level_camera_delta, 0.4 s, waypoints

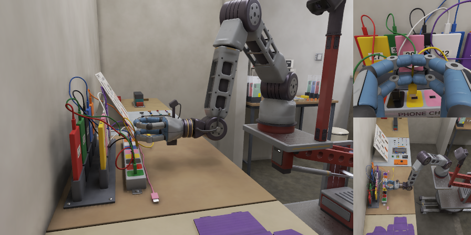R -130 192 725, -98 -3 -21, -21 1 98, 0, tips 18 -6 131, 18 5 132, -18 8 129, -18 -8 129. Base. Camera 310, 0 21 98, 100 0 0

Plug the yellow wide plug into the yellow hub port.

R487511499501498503500t500505497i500492495m500496498r500504498 B500500500
